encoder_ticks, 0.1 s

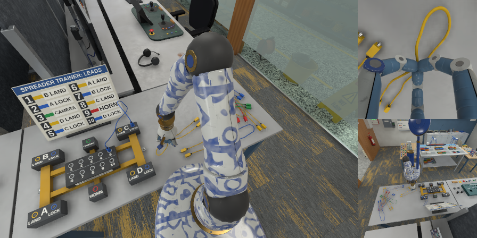R joints 1 35 19 128 -30 21 14, 398 96 845, -1 0 -100, 87 49 0, 0, tips 0 -7 133, 7 4 133, -7 5 133. Torso joints 570. Base. Camera 11 134 1584, 56 -13 -81, -23 -97 0
2059,2444,2262,3508,1709,2289,2204,0,0,-7,133,7,4,133,-7,5,133,570,0,0,2048

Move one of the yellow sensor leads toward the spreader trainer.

2016,2455,2245,3516,1703,2267,2239,0,0,2,126,-5,-3,124,5,-2,123,570,0,0,2048
